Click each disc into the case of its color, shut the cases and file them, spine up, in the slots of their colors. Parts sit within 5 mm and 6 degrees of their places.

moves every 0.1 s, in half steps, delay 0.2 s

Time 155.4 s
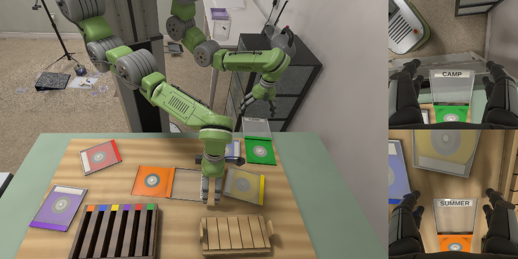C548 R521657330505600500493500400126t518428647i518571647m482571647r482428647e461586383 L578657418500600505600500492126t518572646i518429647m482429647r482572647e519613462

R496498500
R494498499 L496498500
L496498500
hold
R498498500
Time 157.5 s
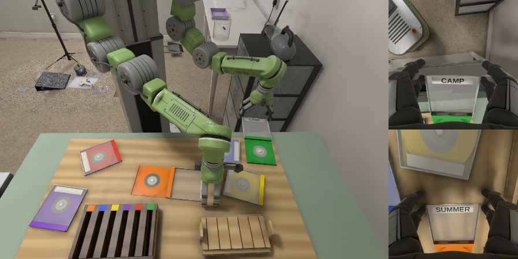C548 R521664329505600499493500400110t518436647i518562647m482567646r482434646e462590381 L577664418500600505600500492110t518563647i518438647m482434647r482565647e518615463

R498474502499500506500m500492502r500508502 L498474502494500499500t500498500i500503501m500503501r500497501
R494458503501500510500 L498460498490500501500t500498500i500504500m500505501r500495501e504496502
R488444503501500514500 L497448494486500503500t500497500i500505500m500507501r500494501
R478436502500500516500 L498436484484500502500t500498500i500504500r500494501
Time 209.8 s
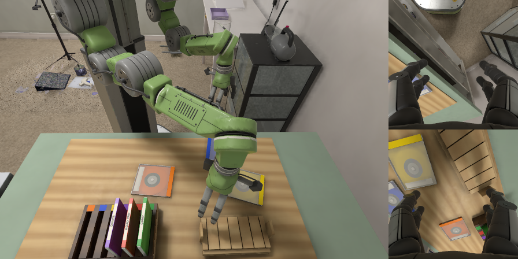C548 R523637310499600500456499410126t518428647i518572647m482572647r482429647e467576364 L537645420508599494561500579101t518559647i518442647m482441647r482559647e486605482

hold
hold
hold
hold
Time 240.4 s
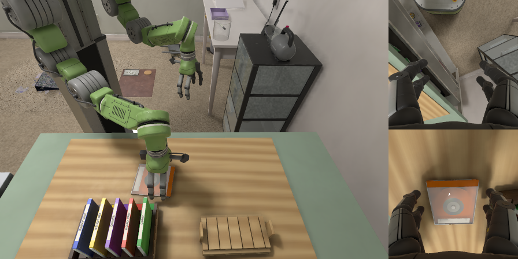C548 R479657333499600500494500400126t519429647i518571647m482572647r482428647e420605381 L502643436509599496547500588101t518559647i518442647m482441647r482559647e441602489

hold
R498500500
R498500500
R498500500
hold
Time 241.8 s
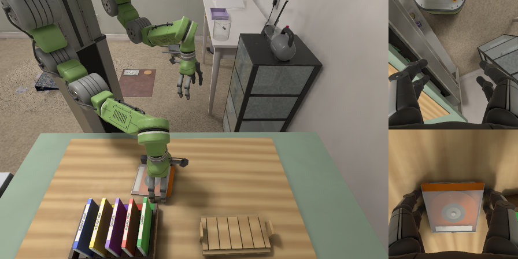C548 R479664333500600500494500400126t518428647i518571647m482572647r482428647e419608382 L502643436509599496547500588101t518559647i518442647m482441647r482559647e441602489

Rt500512500i500489500m500488500r500513500
Rt500502501i500496501m500496501r500505501
R498506500500500500500t500505502i500490503m500490503r500510503
Rt500510503i500483504m500482504r500518504
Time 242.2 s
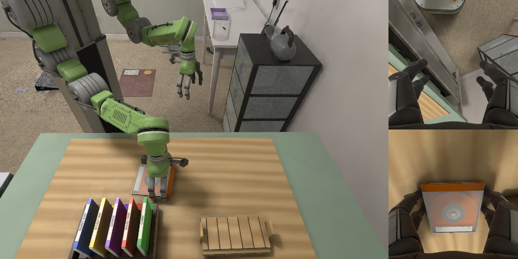C548 R479664333500600500494500400114t518435646i518565646m482565646r482435646e419608382 L502643436509599495547500588101t518559647i518442647m482441647r482559647e441602489

Rt500512503i500483503m500482503r500520504
R498506504
R498500504
R498492502
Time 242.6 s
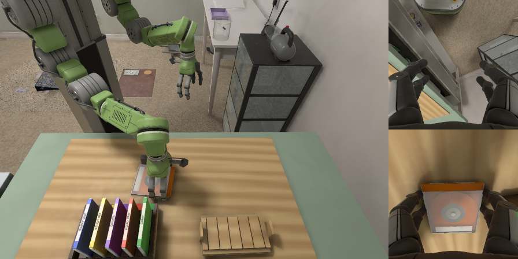C548 R479664333500600500494500400112t518436647i518563647m482563647r482436647e419608382 L502643436509599495547500588101t518559647i518442647m482441647r482559647e441602488

R498476502m500482503
R496456502500500498500
R486434499503498488500
R475418493504498476500e468486501
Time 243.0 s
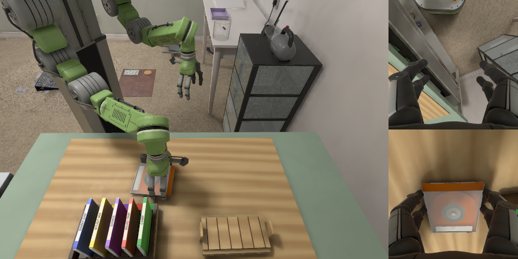C548 R479659333501600500494500400112t518436648i518563647m482563647r482436647e419606382 L502643436509599496547500588101t518559647i518442647m482441647r482559647e441602489

R461404488507498469500e454490501
R447396483508500465500
R438394480508504461500
R430400477506506458500e445484509
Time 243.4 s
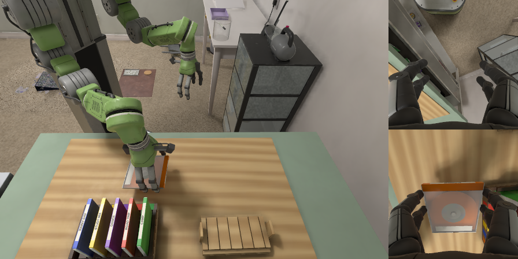C548 R472640330522597504495505400112t518436648i518563647m482563647r482436647e410603383 L502643436509599495547500588101t518559647i518442647m482441647r482559647e441602489

R424406474505508454500e447504503 Le500500498
R421414470503508452500e451508503
R419428466503506452500e454508501
R421442462501506450500e458508500
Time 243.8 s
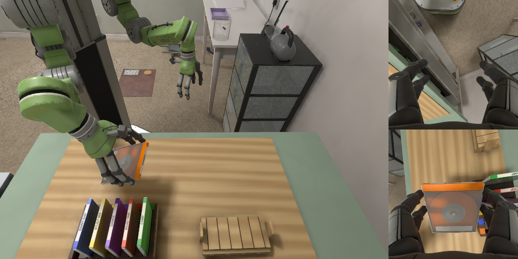C548 R457619325553584505493510401112t518436648i518563647m482563647r482436647e398602385 L502643436509599495547500588101t518559647i518442647m482441647r482559647e441602489

R426458458499506450500e462516496 Le500500500
R430474455497504449500
R437490449495502449500
R441508444495502449500
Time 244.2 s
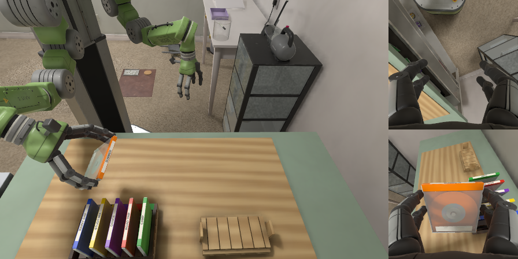C548 R442609316581559502493512401112t518436648i518563647m482563647r482436647e390605384 L502643436509599495547500588101t518559647i518442647m482441647r482559647e441602488

R448526436493500451500
R455544431493498451500
R465566424493496453500
R476578423494496457500
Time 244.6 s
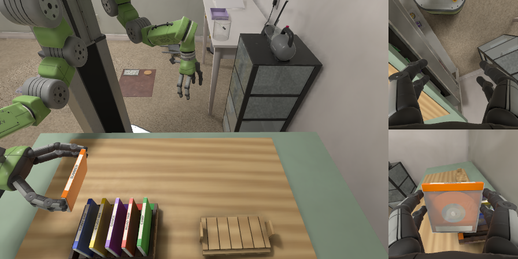C548 R431613302597526501499510400112t518436648i518563647m482563647r482436647e384610376 L502643436509599495547500588101t518559647i518442647m482441647r482559647e441602488

R487572434495496469500
R497556453496498479500
R502532478
R502510498498500500500
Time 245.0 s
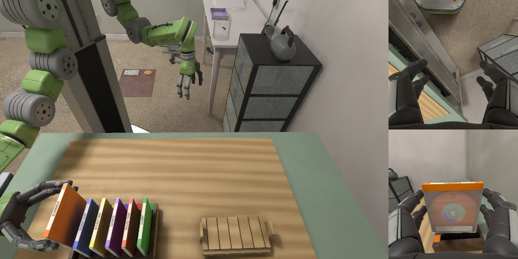C548 R427627287600500504504506400112t518436648i518563647m482563647r482436647e380611359 L502643436509599496547500588101t518559647i518442647m482441647r482559647e441602489

hold
hold
hold
hold
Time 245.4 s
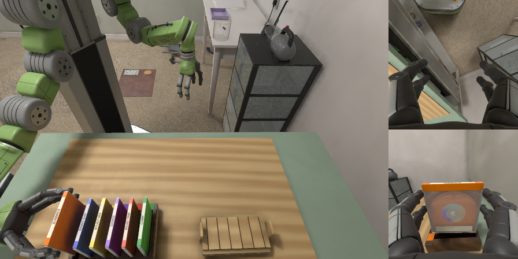C548 R428629287600500504504505400112t518436648i518563647m482563647r482436647e380611358 L502643436509599495547500588101t518559647i518442647m482441647r482559647e441602489

R500510500502500500500
R500518502
R500518502
R500514502
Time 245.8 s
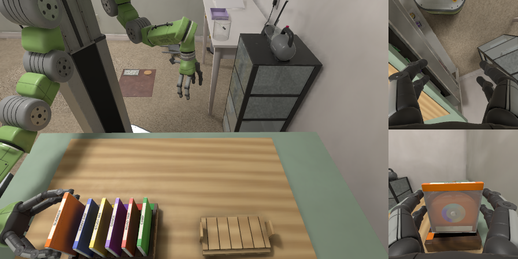C548 R428631286600500504504506400112t518436648i518563647m482563647r482436647e379611357 L502643436509599496547499588101t518559647i518442647m482441647r482559647e441602489

R500508500t500510502i500483503r500518503
R500506498
R498508500498500502500
R498510504496500502500
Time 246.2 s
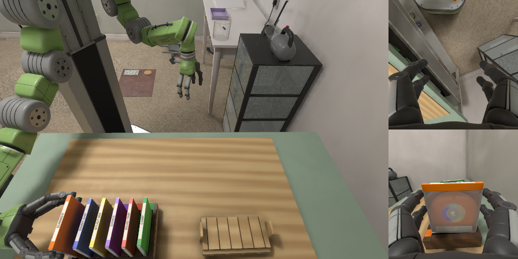C548 R428634286600500504504506400112t518436648i518563648m482563647r482436647e379611356 L502643436509599496547500588101t518559647i518442647m482441647r482559647e441602489

R499518510494500499500
R499524512492500499500
R499524508494500499500
R500522504
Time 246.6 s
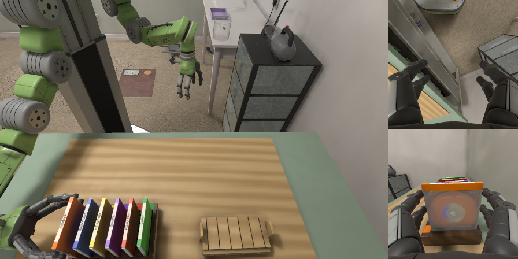C548 R428638287600500504504502400112t518435648i518563648m482563648r482436647e379612356 L502643436509599496547500588101t518559647i518442647m482441647r482559647e441602489

R500516502
R500508502
R500502504
R500500504
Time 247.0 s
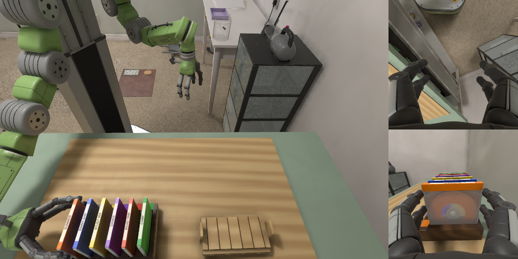C548 R428642287600500504504501400112t518435648i518563648m482563648r482436647e379612354 L502643436509599496547500588101t518559647i518442647m482441647r482559647e441602489

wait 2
Rt500505501i500492502m500491502r500509502
Rt500501500i500500501m500500501r500501500
Rt500499500i500501500m500501500r500499500
Rt500498500i500501500m500501500r500498500
Rt500498500i500502500m500501500r500498500
Rt500498500i500502500m500502500r500498500
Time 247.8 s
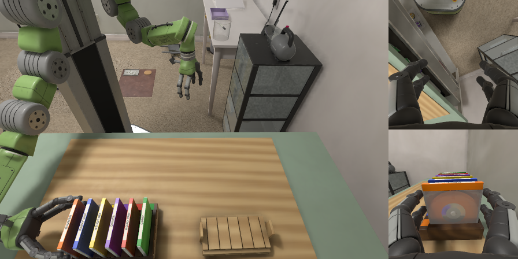C548 R428642287600500504504501400115t518434647i518565648m482565648r482434647e379612354 L502643436509599496547500588101t518559647i518442647m482441647r482559647e441602488

Rt500496500i500504500m500505500r500496500
Ri500504499
Rt500497499i500504499m500503499
Rm500502499r500499500
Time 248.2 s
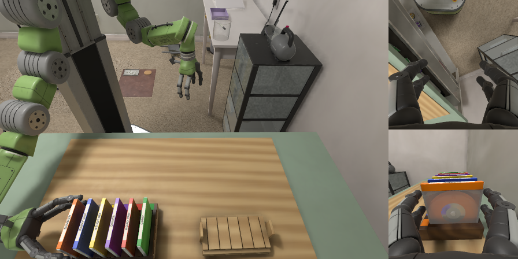C548 R428642287600500504504501400123t518430647i518569648m482569647r482430647e379612354 L502643436509599496547500588101t518559647i518442647m482441647r482559647e441602489

R494498501
R488498501
R478494502
R468488501
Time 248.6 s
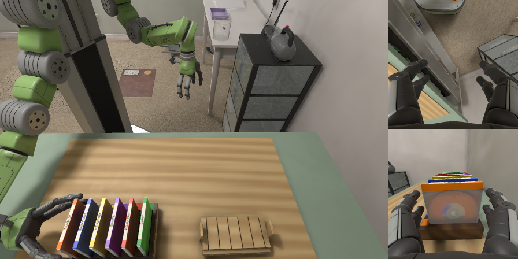C548 R427642287600500504504501400126t518428646i518571647m482571647r482428647e378612354 L502643436509599496547500588101t518559647i518442647m482441647r482559647e441602489

R466480515
R476468538
R484458561
R484450575
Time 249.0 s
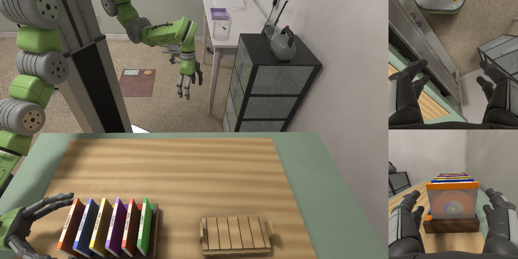C548 R421640289600500504504501400126t518428646i518571647m482572647r482428647e376612358 L502643436509599496547499588101t518559647i518442647m482441647r482559647e441602489

R484446581
R482446579
R485452569
R488460557
